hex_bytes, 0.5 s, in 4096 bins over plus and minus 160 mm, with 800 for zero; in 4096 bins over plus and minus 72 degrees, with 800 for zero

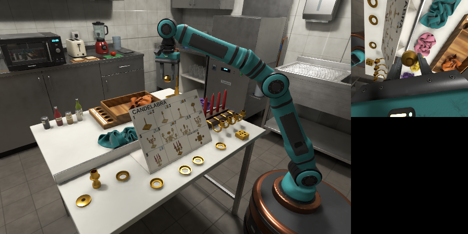R -33 309 999, 0 100 -1, -96 0 29, 41. Base. Camera 663, 1 47 88, 100 -2 0

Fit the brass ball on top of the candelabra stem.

356802A4B80580186BFE0800800800
